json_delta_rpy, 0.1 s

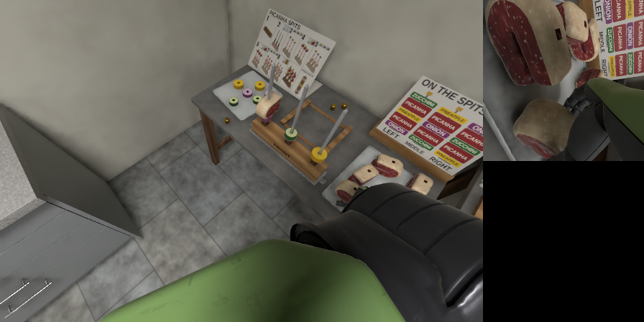R 92 -564 70, -62 -20 -75, 45 -88 -13, 70, tips 15 4 125, 21 90 125, 4 89 125, -12 90 121. Base. Camera 111 -27 834, 46 -20 -87, -40 -92 0

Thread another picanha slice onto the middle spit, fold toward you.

{"arm": {"grip": 0.56, "thumb": {"thumb_x": 0.0, "thumb_y": 5.5, "thumb_z": 0.0}, "index": {"index_x": 0.0, "index_y": -7.0, "index_z": 0.5}, "middle": {"middle_x": 0.0, "middle_y": -6.1, "middle_z": 0.0}, "ring": {"ring_x": 0.0, "ring_y": -6.6, "ring_z": 0.0}}}
